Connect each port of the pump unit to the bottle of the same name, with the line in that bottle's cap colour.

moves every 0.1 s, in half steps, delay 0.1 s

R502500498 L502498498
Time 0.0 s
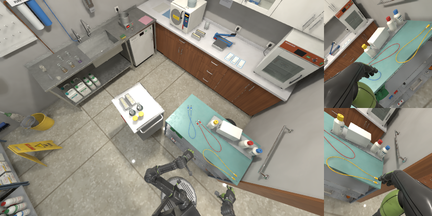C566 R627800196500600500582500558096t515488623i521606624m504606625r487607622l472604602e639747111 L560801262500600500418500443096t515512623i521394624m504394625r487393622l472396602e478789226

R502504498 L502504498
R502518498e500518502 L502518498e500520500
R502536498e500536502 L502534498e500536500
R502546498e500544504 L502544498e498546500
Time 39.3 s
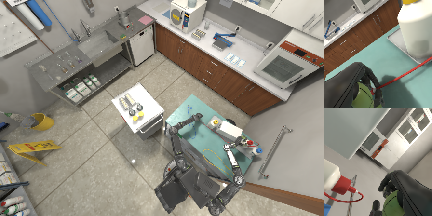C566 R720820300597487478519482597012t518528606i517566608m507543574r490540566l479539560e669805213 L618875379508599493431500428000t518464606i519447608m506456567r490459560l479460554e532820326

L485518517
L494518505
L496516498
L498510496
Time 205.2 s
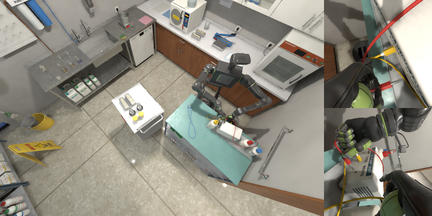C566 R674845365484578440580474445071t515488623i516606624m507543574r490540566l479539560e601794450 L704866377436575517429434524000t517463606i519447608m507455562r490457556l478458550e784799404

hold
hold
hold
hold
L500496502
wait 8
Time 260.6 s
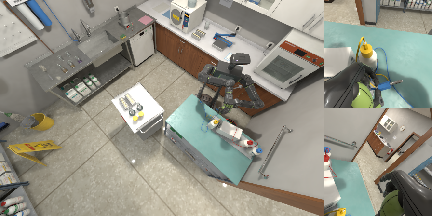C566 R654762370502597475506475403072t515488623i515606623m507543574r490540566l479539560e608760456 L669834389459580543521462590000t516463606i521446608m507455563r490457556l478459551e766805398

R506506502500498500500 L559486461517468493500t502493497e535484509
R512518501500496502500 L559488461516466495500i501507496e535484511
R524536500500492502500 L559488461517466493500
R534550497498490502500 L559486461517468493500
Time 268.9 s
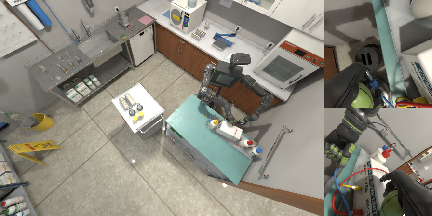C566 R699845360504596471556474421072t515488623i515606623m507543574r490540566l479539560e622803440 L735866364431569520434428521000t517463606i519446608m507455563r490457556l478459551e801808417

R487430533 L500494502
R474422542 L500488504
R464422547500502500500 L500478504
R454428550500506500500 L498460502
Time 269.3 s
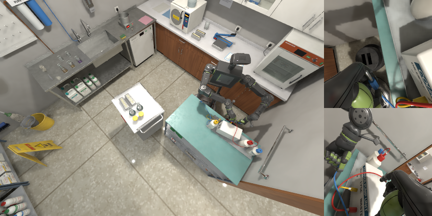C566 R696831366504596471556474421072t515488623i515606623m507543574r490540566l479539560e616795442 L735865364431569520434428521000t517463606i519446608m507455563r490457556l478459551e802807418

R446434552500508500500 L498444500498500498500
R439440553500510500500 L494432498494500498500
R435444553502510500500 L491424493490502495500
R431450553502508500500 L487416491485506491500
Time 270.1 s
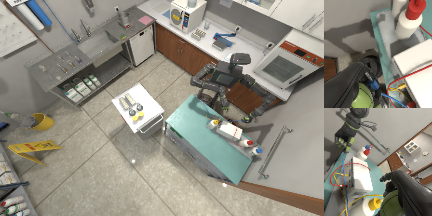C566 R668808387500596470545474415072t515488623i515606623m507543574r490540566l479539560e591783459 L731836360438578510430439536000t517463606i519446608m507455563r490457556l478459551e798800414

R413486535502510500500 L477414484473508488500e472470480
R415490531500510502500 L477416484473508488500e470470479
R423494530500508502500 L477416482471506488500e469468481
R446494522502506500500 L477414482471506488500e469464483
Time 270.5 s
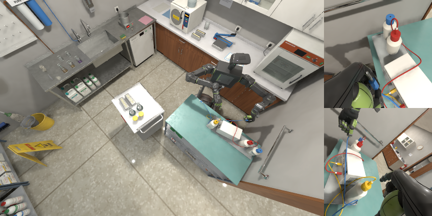C566 R649804394497596471538474412072t515488623i515606623m507543574r490540566l479539560e579783473 L726818355446584497427455552000t517463606i519446608m507455563r490457556l478459551e793793409

R467496513 L477416484473508488500t502491496i502509495
R485496507500502500500 L479422484475508488500t502490495i502510494
L483430487477506488500t502488494i502511493
R500498502 L489448491483504493500t502487493i501512492
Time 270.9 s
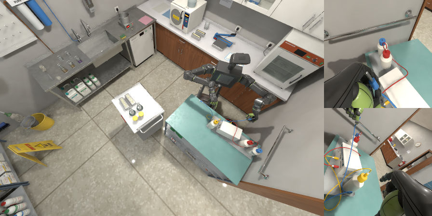C566 R640804397497596471536474410072t515488623i515606623m507543574r490540566l479539560e575784480 L722800350454587483427474563000t517463606i521447608m507455563r490457556l478459551e786785406

L492468495488502497500t503486492i502514491
L496484500
hold
Li503513491
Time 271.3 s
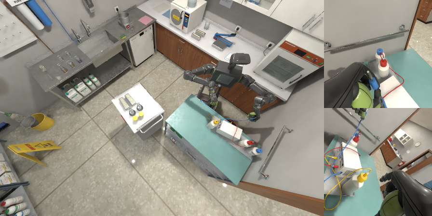C566 R640804397496596471536474410072t515488623i515606623m507543574r490540566l479539560e575784480 L720792348457587476427483567000t516462605i519447608m507455563r490457556l478459551e783782405

hold
hold
hold
hold
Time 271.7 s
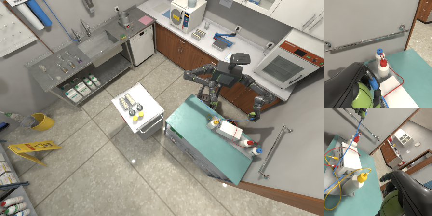C566 R640804397496596471536474410072t515488623i515606623m507543574r490540566l479539560e575784480 L720792348457587475427483567000t516462605i519447608m507455563r490457556l478459551e783782405

hold
hold
hold
hold
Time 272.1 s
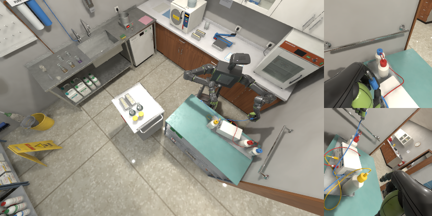C566 R640804397496596471536474410072t515488623i515606623m507543574r490540566l479539560e575784480 L720792348457587475427483567000t516462605i519447608m507455563r490457556l478459551e783782405

hold
R501504508502504500500t500515502i500483501
R501510514504510502500t500517499i500481497
R502520524508516503500t500515496i500484493 L502498502
R503532532512524503500t500511490i501487484
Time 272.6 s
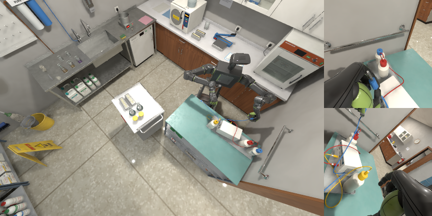C566 R640806399494596474531477408047t515503623i515588622m507543574r490540566l479539560e576784480 L720793348457587475427483567000t516462605i519447608m507455563r490457556l478459551e783782405

R503538538514528505500t501511485i501489487 L500498504
R503540540514530505500t501512487i501490492
R503542542516532505500t501512492i501491498
R503542542518532505500t501509497i501495500
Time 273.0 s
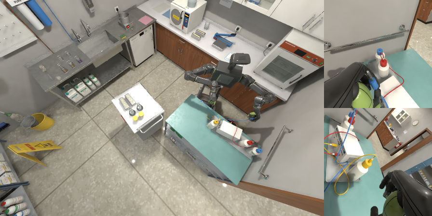C566 R641815408487598486511487401025t516518608i516573608m507543574r490540566l479539560e577782477 L720793348457587475427483567000t516462605i519447608m507455563r490457556l478459551e783782405

R504542543516532505500t500503499i500496500 L500498502
R504542543516532505500i500498500
R503544542518532505500t500499500
R503544542516532505500t501503500
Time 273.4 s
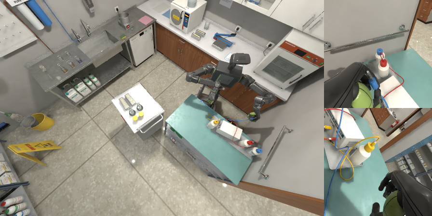C566 R641825417481598502486500401018t516523606i517568608m507543574r490540566l479539560e581781471 L720793348457587475427483567000t516462605i519447608m507455563r490457556l478459551e783783405

R503542540516530505500t500501500i500498499e526486472
R501542540516530505500t500505499i501493498m500500498r500500498l500500498e528466478
R501542542516532505500t500501500i500498500m499500500r500500501l501500500e530464478
R503544542516532505500i499502501m500500501r500500501l500500501e532468477
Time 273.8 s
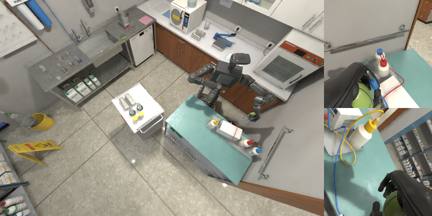C566 R641835427480596519462510408012t517526606i518564606m507543573r490540565l479539559e587778465 L720793348457587475427483567000t516462605i519447608m507455563r490457556l478459551e783783405

R501548538516532505500t500500501i499504501l500500501e536470475
R499548534516530505500e536474475
R499550532514526503500i500501500e532486477
R500554530510520503500
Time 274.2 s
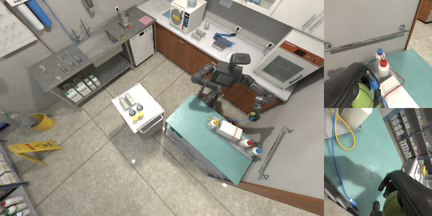C566 R642846435482592535441519421014t517527607i517567608m507543575r490540566l479539560e594772460 L720793348457587475427483567000t516462605i519447608m507455563r490457556l478459551e783782405

R498554526504510500500
R498556524
R498554520500500500500
R501550514
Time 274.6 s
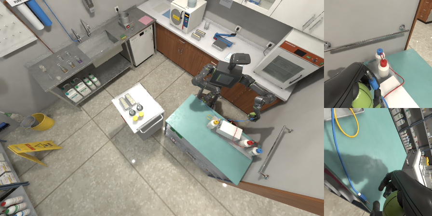C566 R641859441484591539436521426014t517527607i517568608m507543575r490540566l479539560e597777456 L720793348457587475427483567000t516462605i519447608m507455563r490457556l478459551e783783405

R501536510
R500520506
R498508504
R498502504
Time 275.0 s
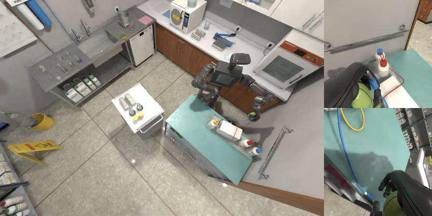C566 R642866442484591539436521426014t517527607i517568608m507543575r490540566l479539560e598783453 L720793348457587475427483567000t516462605i519447608m507455563r490457556l478459551e783783405

hold
R500498502
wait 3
R500498502
hold
hold
R498506502t500501500
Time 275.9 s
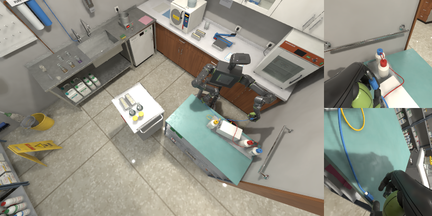C566 R642866442484591539436521426014t517527607i517568608m507543575r490540566l479539560e598783453 L720793348457587475427483567000t516462605i519447608m507455563r490457556l478459551e783783405

R498514502t501504499i501497499m500500499r500500499l500500499
R498528504t500501500i500499500r500500499l501500500
R496538506t500504499i500496499m500500499r500500499l500500499
R496538506t500498500i499500500m500500501r500500501l500500501
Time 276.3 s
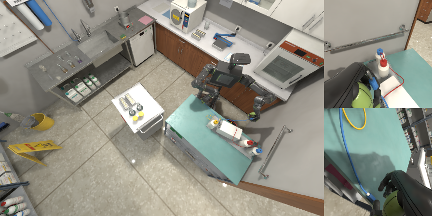C566 R642870442484591539436521426010t517529606i518566607m507543574r490540566l479539559e598785452 L720793348457587475427483567000t516462605i519447608m507455563r490457556l478459551e783783405

R498532504t500502499i500497499m500500499r500500499l500500499
R498522502t500498501i500501501m500500501r500500501l500500501
R500516504
R500512504
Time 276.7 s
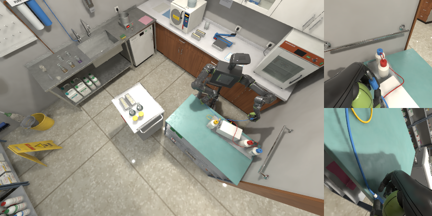C566 R641877442484591539436521426009t517530606i518564607m507543574r490540565l479539559e599790451 L720793348457587476427483567000t516462605i519447608m507455563r490457556l478459551e783783405

R498510502
R500508502
R500508502
L498498502500500498500
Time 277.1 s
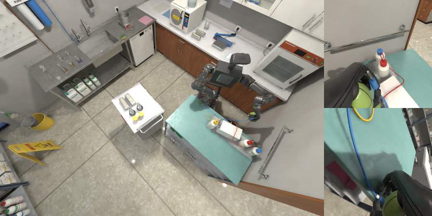C566 R641879442484591539436520426010t517528607i518564606m507543575r490540566l478539560e599792451 L720793348457587475427483567000t516462605i519447608m507455563r490457556l478459551e783782405

R502508504i499503503
Ri499504503
Ri499505504
Rt501505499i500499503
R502506504i500498502
